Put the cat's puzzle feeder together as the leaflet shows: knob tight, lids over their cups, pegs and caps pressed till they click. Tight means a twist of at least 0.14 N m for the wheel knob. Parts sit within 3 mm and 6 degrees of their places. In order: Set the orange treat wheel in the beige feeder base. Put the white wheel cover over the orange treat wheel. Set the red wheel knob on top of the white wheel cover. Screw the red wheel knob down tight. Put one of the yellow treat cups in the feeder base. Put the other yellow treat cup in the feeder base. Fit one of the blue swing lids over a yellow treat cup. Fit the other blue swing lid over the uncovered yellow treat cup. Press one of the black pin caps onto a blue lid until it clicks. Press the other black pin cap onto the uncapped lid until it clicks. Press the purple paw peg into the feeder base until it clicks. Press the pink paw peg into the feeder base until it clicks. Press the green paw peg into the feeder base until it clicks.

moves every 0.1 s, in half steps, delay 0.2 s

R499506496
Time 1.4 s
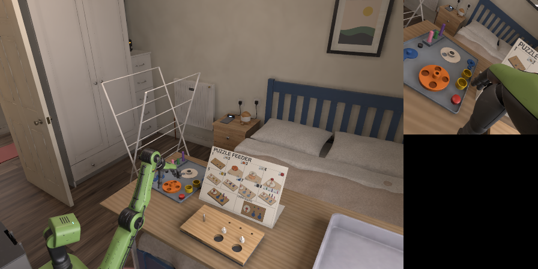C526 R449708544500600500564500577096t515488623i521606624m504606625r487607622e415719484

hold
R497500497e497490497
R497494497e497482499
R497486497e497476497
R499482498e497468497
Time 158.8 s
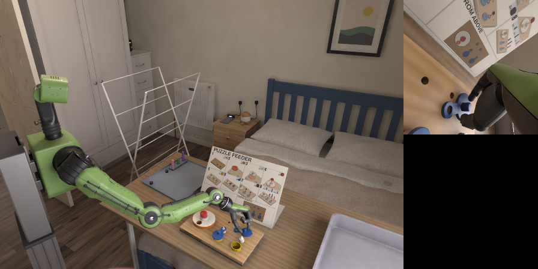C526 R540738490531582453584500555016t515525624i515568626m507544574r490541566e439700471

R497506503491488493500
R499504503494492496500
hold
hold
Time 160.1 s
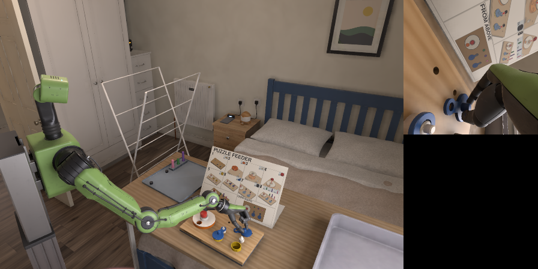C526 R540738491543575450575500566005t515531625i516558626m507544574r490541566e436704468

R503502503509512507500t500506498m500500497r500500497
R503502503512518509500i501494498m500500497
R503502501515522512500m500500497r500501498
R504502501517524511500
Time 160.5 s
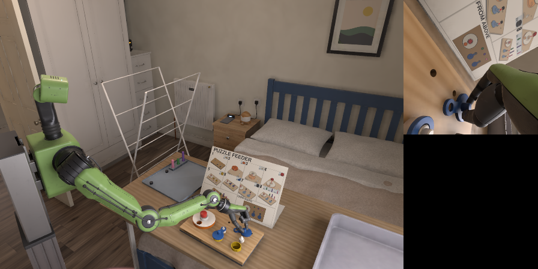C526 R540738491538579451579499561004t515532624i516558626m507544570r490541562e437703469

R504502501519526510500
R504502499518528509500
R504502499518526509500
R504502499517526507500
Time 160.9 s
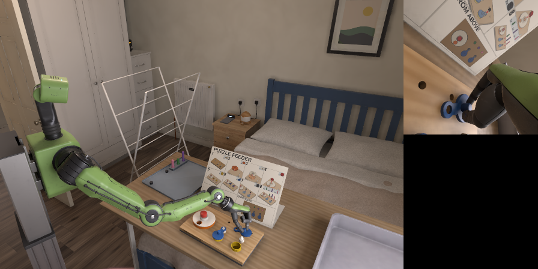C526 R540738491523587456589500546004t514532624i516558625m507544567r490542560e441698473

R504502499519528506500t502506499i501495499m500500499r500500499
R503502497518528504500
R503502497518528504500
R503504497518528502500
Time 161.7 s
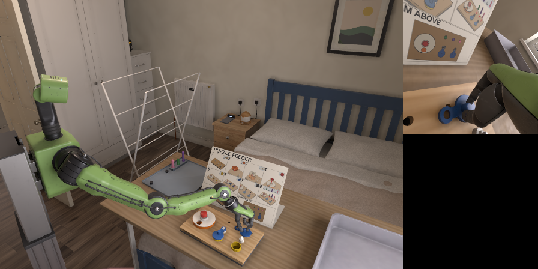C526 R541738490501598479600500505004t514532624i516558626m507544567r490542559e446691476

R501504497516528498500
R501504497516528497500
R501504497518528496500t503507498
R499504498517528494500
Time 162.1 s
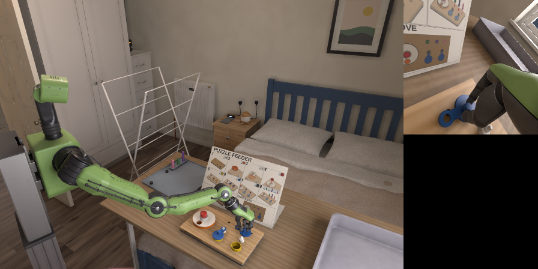C526 R541738490499600492599500484004t514532624i516558626m507544567r490542559e446691476

R499504498517528494500
R499504498517526494500
R499504498514524493500
R499504498514522493500
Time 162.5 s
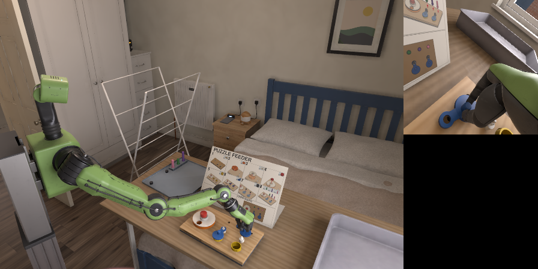C526 R541738490502600506593500463003t515533624i516558626m507544567r490542559e445692474

hold
hold
R501502502500500500500
hold
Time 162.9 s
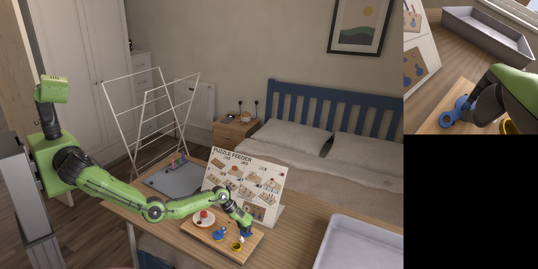C526 R540738489508599514586500450003t516533624i516558626m507544567r490542559e444694472

Rt501505499i500496498
Rt501504499m500500501r500500501
R501504502502504499500
R501504502503506497500
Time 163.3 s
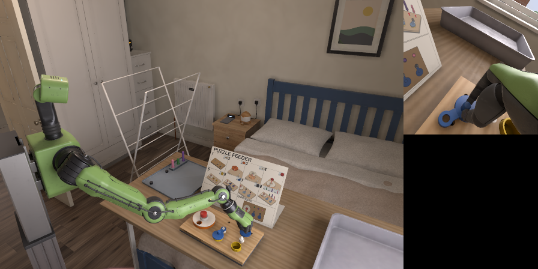C526 R540738489508599514586500449003t516533624i516558626m507544567r490542559e444694472

R501502502503504497500
hold
hold
Rt500503499i500497499
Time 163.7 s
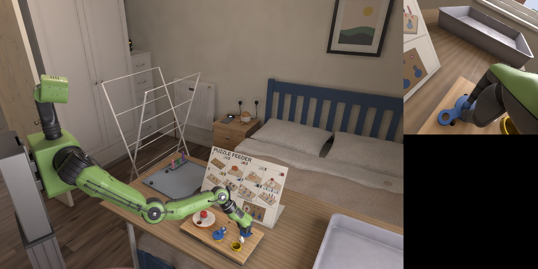C526 R540739489510598516585500447004t516533624i516558625m507544567r490542560e443695472

Rt500501500i500499500
Rt500499500i500501500
Rt500498500i500502500
Rt500497500i500503500
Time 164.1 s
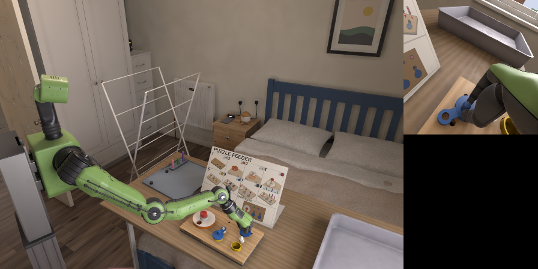C526 R540739489510598516585500447005t516532624i516559626m507544567r490542560e443695472

Rt500496500i499504500
Rt499496500i499507500m500500502r500499503
Rm500499504r500499504
Rt499498500i500504500m499499505r500499505
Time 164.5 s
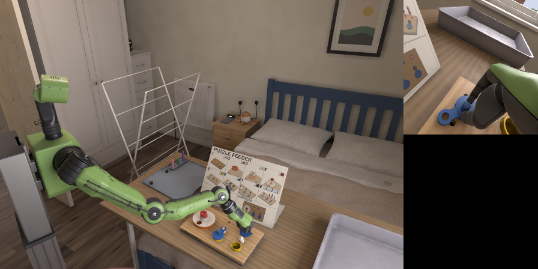C526 R540738489510598516585500447010t516528624i515562625m507544568r490542560e443695472

hold
Rm500500502
R501502504498496501500m500500502r500500501
R502502506495492504500
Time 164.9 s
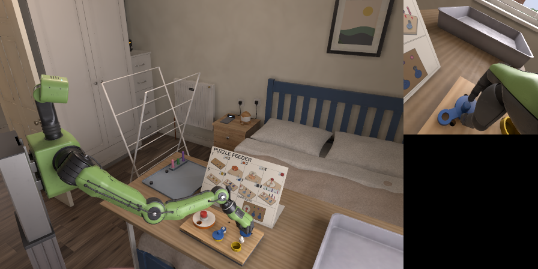C526 R540738489510598516585500447014t515526624i515567625m506543573r490540565e443695472

R505500507491486505500
R505500509487478507500
R505500509484474508500
R503500508482472509500
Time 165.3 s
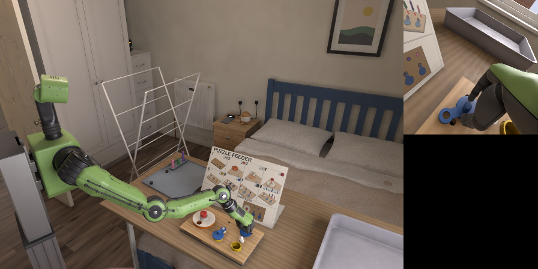C526 R541738490506599512589500454014t515526624i515568625m506543574r490540566e444694473

R502500506481470507500
R502500506480470505500
R502502506482470504500
R502502506482470502500
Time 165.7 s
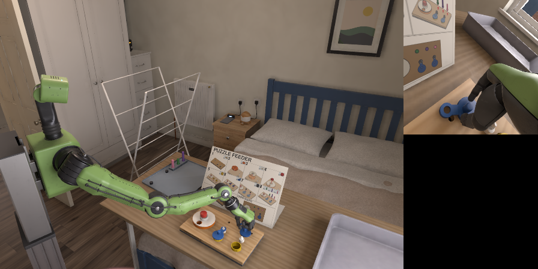C526 R541738491500600499597500475014t515526624i515568625m506543574r490540566e446691476

R500504506482470502500
R500504506481470500500
R500504506480470498500
R499504504480470498500
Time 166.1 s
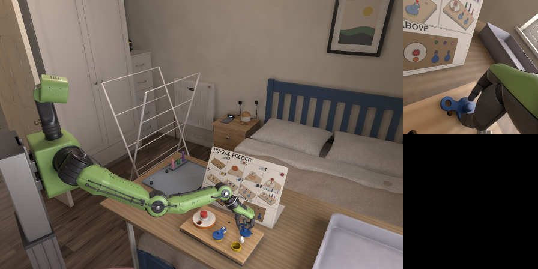C526 R541738491500599484600500498014t515526624i515568625m506543574r490540566e446690477

R499504504482474498500
R499504504484478497500
R499504504489484498500
R499504504493490498500
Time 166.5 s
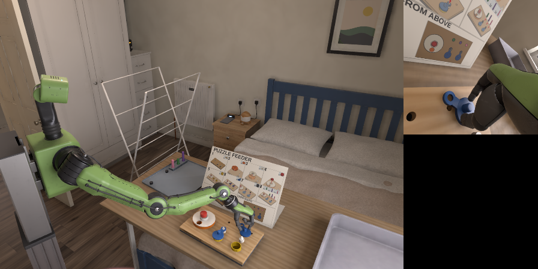C526 R541738492506595471598499520014t515526624i515568625m506543574r490540566e445693477

hold
hold
Rt500504500i500496500
Rt500511500i501489500
Rt500504499i500496499m500501499
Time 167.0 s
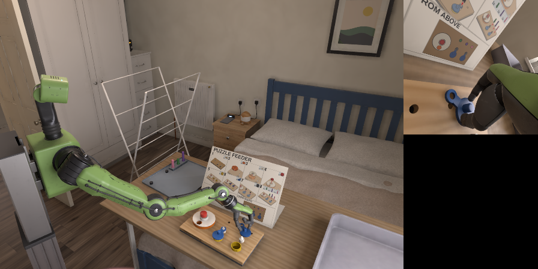C526 R541738492509594467597499526014t515526624i515568625m506543574r490540566e444694476

Rt500501500i500497500m500501500
Rt500500499i500497500
Rt500505499i501493499m500500498r500500499
Ri501493498m500500497r500500497
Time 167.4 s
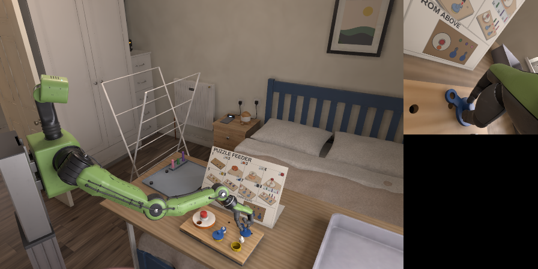C526 R541738492509594467597499526006t515532624i516561625m506544574r490540566e444694476

Rt500505499m500500497
Rm500500497r500500497
R503502501501502502500t501506499m500500497r500500497
R502502499503506501500i500496499m500500497
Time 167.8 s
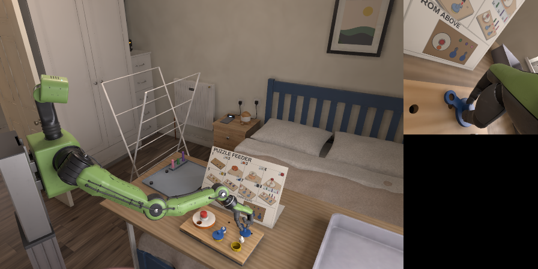C526 R541738492509594467597499526004t515532624i516558625m506544571r490541563e444694476

R503502501507512502500m500500497r500501498
R502502499511516502500
R502502499513520502500
R502502499515522501500
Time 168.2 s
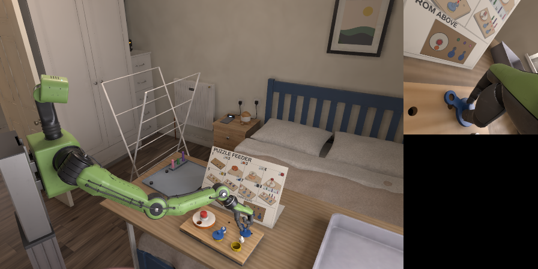C526 R541738492507595470598500522004t515533624i516559625m506544568r490541560e445693477

R504502499515524501500
R503502497515524501500
R501502497515524499500
R501504497515522499500
